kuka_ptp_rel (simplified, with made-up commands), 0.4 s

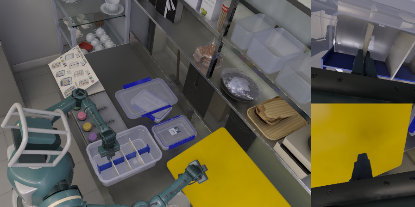R joints 82 27 -70 41 76 -55 16, 758 -276 153, 62 17 -76, 0 97 22, 0. L joints 80 29 -92 114 79 -87 -5, 372 65 53, 1 -1 -100, 100 0 1, 3. Torso joints 402. Base. Camera 55 -693 1508, 40 52 -76, 86 -49 11

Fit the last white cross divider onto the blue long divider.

R: PTP_REL {A1 0.02, A2 -0.04, A3 -0.01, A4 -0.06, A5 0.00, A6 -0.01, A7 -0.01}
L: PTP_REL {A1 -0.46, A2 0.07, A3 -0.32, A4 -0.22, A5 -0.53, A6 0.47, A7 -0.17}
L: GRIP(0.3)
